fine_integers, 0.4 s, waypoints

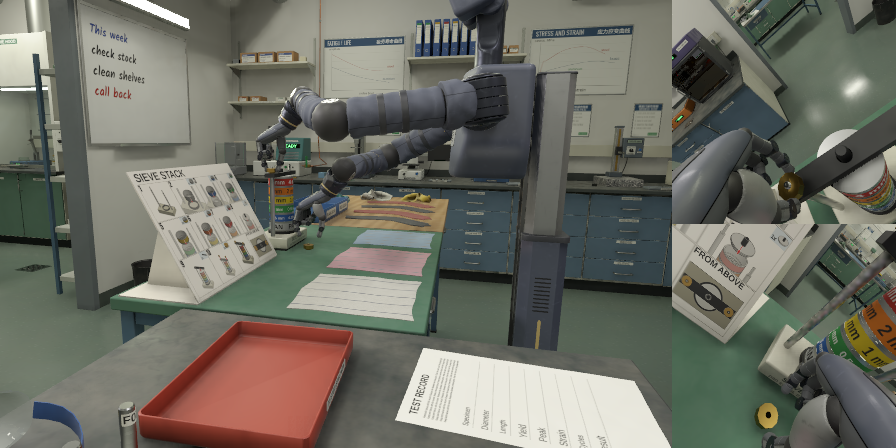R 542 -4 873, 0 0 -100, 100 0 0, 31, tips 15 15 124, 15 78 125, 6 44 75, -10 40 66, -21 39 59. L 651 20 1071, 0 0 -100, -100 0 0, 14, tips 13 -27 125, 23 -67 126, 6 -45 70, -10 -42 62, -22 -41 56. Base. Camera 117 1311 1150, 25 -95 -18, -97 -25 1
54221,-433,87274,-22228,-22138,-11,3106,1520,1498,12401,1518,7838,12516,591,4371,7457,-972,3993,6639,-2122,3871,5918,65133,1973,107089,22191,-22234,18,1359,1300,-2725,12542,2312,-6654,12596,647,-4515,6964,-987,-4216,6184,-2168,-4097,5634,0,0,0

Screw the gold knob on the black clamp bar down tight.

54228,-416,87263,-22227,-22138,-8,3106,1535,1487,12400,1519,7812,12494,587,4374,7448,-1058,4007,6602,-2096,3871,5903,65151,2021,107050,22081,-22338,17,438,-217,-3279,12420,3269,-6153,12566,642,-4518,6934,-991,-4213,6183,-2141,-4099,5648,-3,0,-6
